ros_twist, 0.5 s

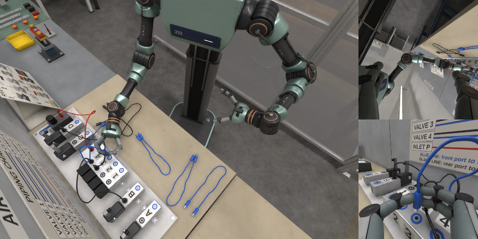R 667 -197 928, 94 34 -10, 35 -93 14, 6, tips 0 -14 128, 12 10 131, -12 10 132. L 302 188 1062, -23 -91 -34, 93 -10 -36, 126, tips 0 75 145, 12 -74 147, -12 -74 147. Base. Camera 833 212 1780, -48 -18 -86, -39 92 2

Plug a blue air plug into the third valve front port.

right_twist: {linear: {x: -0.003, y: -0.004, z: -0.013}, angular: {x: 0.03, y: -0.15, z: 0.00}}
right_gripper: {position: 0.000}
right_thumb: {thumb_x: 0.000, thumb_y: 0.000, thumb_z: 0.000}
right_index: {index_x: 0.000, index_y: 0.000, index_z: 0.000}
right_middle: {middle_x: 0.000, middle_y: 0.000, middle_z: 0.000}
left_twist: {linear: {x: 0.000, y: 0.000, z: 0.000}, angular: {x: 0.00, y: 0.00, z: 0.00}}
left_gripper: {position: 0.126}
left_thumb: {thumb_x: 0.000, thumb_y: 0.000, thumb_z: 0.000}
left_index: {index_x: 0.000, index_y: 0.000, index_z: 0.000}
left_middle: {middle_x: 0.000, middle_y: 0.000, middle_z: 0.000}
cmd_vel: {linear: {x: 0.000, y: 0.000}, angular: {z: 0.000}}
